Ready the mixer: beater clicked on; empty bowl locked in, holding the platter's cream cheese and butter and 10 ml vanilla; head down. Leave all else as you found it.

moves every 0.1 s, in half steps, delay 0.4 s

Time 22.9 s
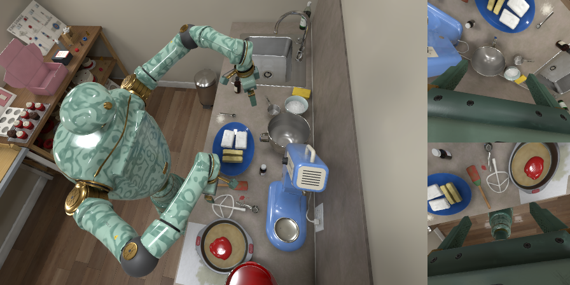C561 R473711313500600501480501402110e433650253 L513684402517598503485500599110e456647451

R498538501e504536502 L499540498e503538500
R500540500e504538502 L500540500e503540500
R500544500e506540501 L498544501e503542500
R500542500498500501500e504542499 L498542501e504542502
R497540500e504540499 L500540500e504540502
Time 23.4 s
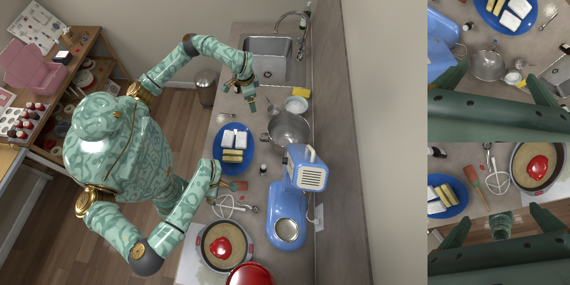C561 R473722313500600501480501402110e433660253 L513695401517599502485500599110e456658451

R498538501e503536498 L500538500e503538500
R500542500e503538498 L498542501e504542502
R500546500e505542496 L498546501e504544502
R500546500e505544496 L500546500e504544502
R500544500e505542496 L499546498e506544501
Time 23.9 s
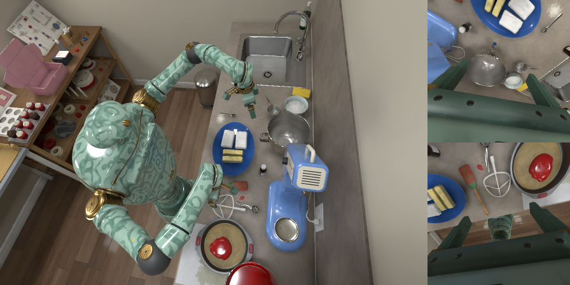C561 R473733313499600500480500402110e434670253 L513706402517599502485500599110e457669452

R499546498e505542496 L499546498e507546502
R497548500e506544495 L498548501e505546504
R498546501e506542495 L498544501e505544504
R498544501e508540497 L500542500e507544502
R500542500e506538495 L499542498e507542502
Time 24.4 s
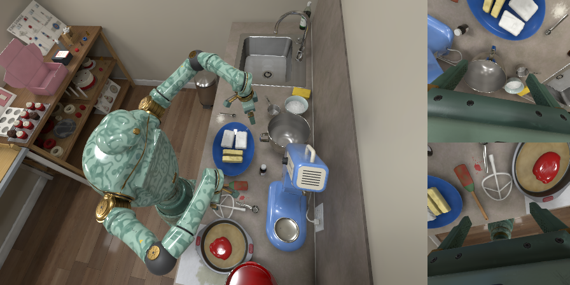C561 R473746313499600500480500402110e436681252 L513718402517599502485500599110e458681453

R499542498e506538495 L497542500e505540504
R499542498e506536495 L498542501e505540504
R498542501e508536497 L498540501e507540502
R498542501e508536497 L497542500e507540502
R498538501e508534497 L500538500e507538502
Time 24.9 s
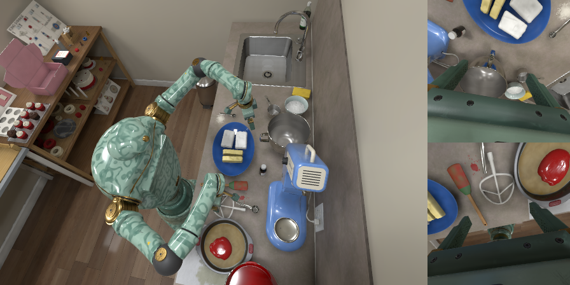C561 R473758313499600500480500402110e438692251 L513730402517599502485500599110e459692454

R497532500e505530496 L498532501e504534502
R498524501e503526498 L497524500e504530502
R497518500e502518499 L497518500e504520499
R500510500e500506500 L498508501e501510502
hold
